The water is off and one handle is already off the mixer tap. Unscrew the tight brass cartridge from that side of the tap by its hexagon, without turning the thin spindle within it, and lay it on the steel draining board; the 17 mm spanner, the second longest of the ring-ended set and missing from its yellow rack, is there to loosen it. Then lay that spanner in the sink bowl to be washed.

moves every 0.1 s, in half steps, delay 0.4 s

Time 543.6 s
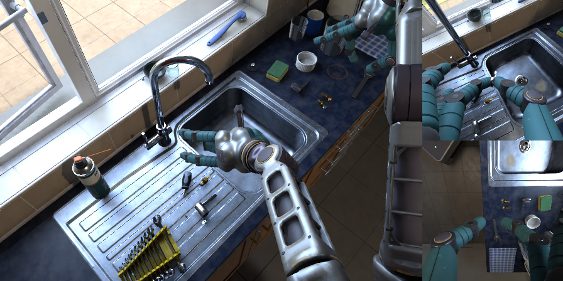C557 R625704456500600500430500571034t500468732i537660710m500530734r463662709e594620348 L508730403467567567594517529000t500515731i537387734m500490733r463382734e544634242

L555510595506524505500
L553512596506522505500
L551516590507522504500
L546516581507520504500
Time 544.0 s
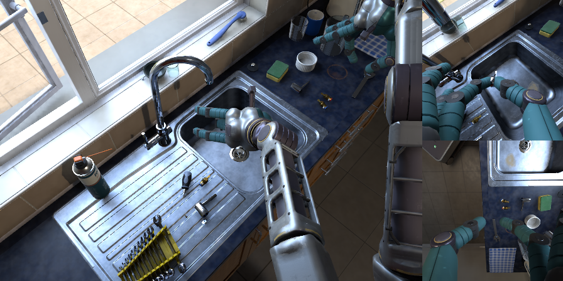C557 R625705456500600500430500571034t500468732i537660710m500530734r463662709e594619347 L519734424476568569597521513000t500515731i537387734m500490733r463382734e542652256

L537530565507514504500
L528546547507510504500
L515568528
L505580512
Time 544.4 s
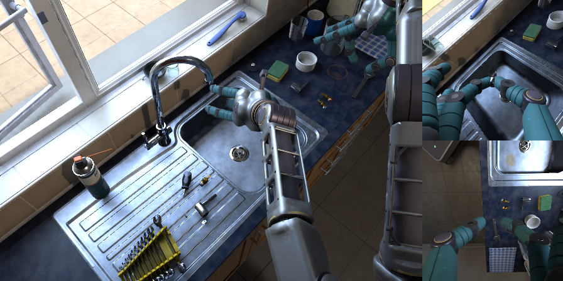C557 R625705456500600500430500571034t500468732i537660710m500530734r463662709e594619347 L529738444487568572597523496000t500515731i537387734m500490733r463382734e548675271

L502586501
L502588496e500546509
L503584495e504548509
L505578494e507554513
